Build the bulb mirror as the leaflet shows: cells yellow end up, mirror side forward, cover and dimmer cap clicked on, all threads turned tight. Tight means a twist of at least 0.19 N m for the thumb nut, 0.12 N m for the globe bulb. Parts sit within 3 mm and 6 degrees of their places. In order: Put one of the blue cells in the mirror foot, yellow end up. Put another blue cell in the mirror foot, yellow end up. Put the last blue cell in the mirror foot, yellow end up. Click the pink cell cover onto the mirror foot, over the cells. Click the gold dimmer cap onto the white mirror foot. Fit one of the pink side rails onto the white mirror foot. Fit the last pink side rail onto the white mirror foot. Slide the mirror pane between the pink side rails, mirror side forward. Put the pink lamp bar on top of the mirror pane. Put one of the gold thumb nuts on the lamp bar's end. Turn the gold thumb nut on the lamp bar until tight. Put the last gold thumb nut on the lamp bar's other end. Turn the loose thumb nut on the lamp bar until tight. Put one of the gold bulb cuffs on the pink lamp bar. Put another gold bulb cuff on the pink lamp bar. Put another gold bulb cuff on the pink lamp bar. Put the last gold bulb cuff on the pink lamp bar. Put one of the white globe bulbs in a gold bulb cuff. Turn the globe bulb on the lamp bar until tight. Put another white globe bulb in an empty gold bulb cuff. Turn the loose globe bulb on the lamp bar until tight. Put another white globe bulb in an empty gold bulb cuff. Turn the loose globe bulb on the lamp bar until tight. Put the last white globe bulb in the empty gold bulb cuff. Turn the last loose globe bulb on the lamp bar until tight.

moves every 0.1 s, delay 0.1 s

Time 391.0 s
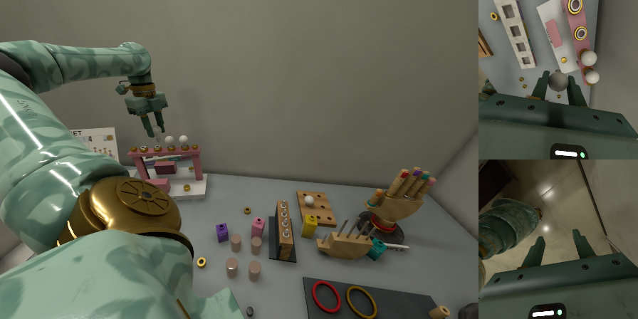C534 R607603179500600499589500453055e581541112 L430562387501600498543501590034e411506318 E558534

L479524532501473501500e513516527
L483519524501480501500
L489513516501486501500
L495506508
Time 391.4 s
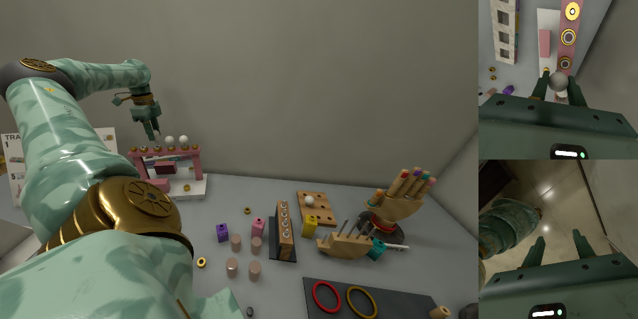C534 R607603179500600499589499453055e581541112 L420572400501600499504501600034e417513329 E558534

L499502502500499501500
L501500500
L501500500500500500500
hold
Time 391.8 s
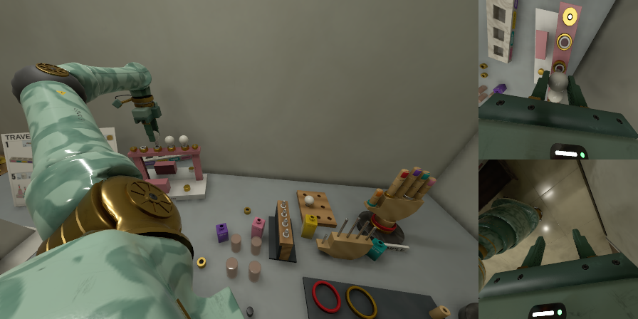C534 R607603179500600499589499453055e581541112 L419573402500600499498501600034e418514331 E558534

hold
hold
L500501500
L498502501
L497504502
